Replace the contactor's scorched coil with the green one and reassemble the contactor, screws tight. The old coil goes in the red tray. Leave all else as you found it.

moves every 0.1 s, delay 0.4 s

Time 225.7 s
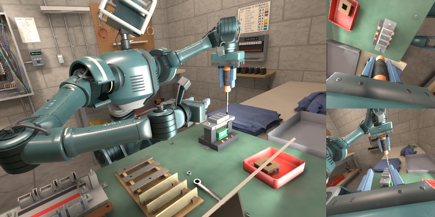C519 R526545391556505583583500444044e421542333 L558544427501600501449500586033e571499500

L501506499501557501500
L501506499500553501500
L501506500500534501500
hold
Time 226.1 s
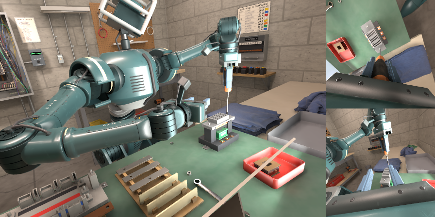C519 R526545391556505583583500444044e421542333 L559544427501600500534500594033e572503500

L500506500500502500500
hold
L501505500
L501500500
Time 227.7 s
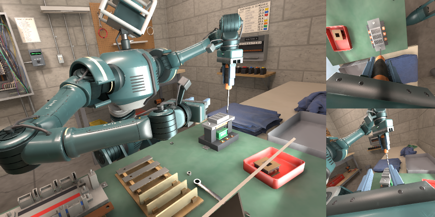C519 R526545391556505583583500444044e421542333 L560541428500600500463500593033e571499501

L499499500501444500500
L499499500500444500500e495489501
L500499500500443500500
L500498500500443500500e494488501
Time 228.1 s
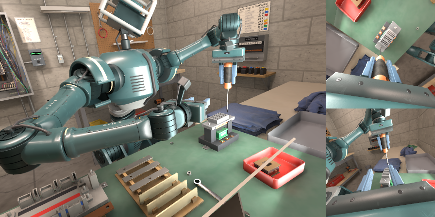C519 R526545391556505583583500444044e421542333 L559541428499600500405500532033e569494502

L500498499500443500500
L500499499500443500500e493487500
L500499499500443500500
L500498499500443500500e492487499
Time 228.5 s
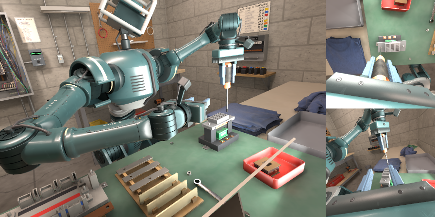C519 R526545391556505583583500444044e421542333 L559541428500600500409500458033e568490503

L501499499500443500500
L501499499500443500500e490486499
L501499499500448500500
L501498499500468500500
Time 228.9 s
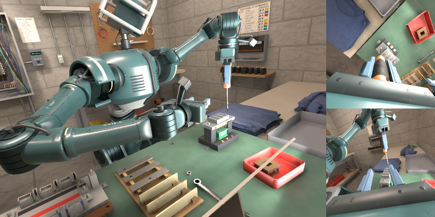C519 R526545391556505583583500444044e421542333 L559540428500600500474500403033e565485503

L500499500500489500500
hold
hold
L499507499
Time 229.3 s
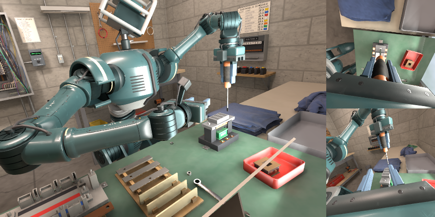C519 R526545391556505583583500444044e421542333 L559540427500600500560500420033e560479502

L497514497500500500500
L498514498
L500509499500504500500
L500505500500524500500e504505501
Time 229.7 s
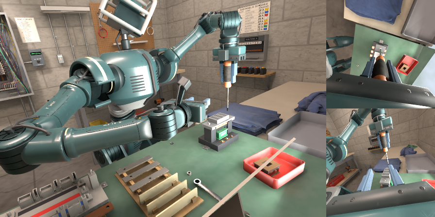C519 R526545391556505583583500444044e421542333 L559540427500600500563500423033e561479502

L499505501500546500500e507510502
L499505501500555501500e509514502
L500505501500557501500e509515501
L500505501500558501500e509515501
